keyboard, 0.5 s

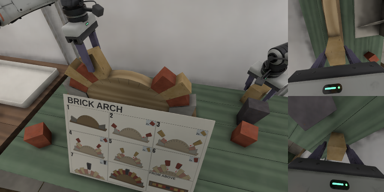R 533 502 451, 30 94 17, -49 0 87, 80. L -196 342 474, 6 100 -1, -21 0 -98, 69. Base. Head 0 49. Camera 1369, 0 75 66, 100 0 0

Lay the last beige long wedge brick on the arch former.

R> f1 w1 x33 L> r2 s1 z11
